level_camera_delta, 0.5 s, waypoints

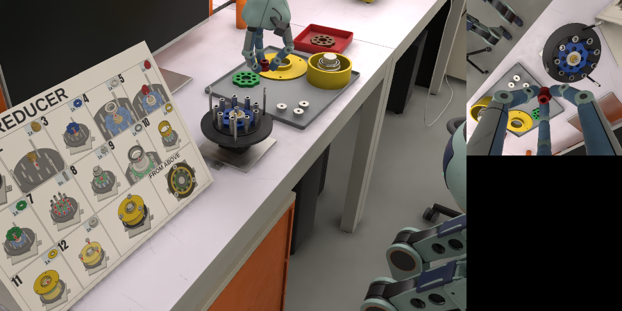R 63 484 933, 0 100 1, -96 0 28, 21, tips 0 -18 146, 16 9 146, -16 10 146. Base. Camera 657, 0 61 79, 100 0 0

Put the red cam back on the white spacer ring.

R446520438499475500485t500505498i494497497m506497497 B500500500
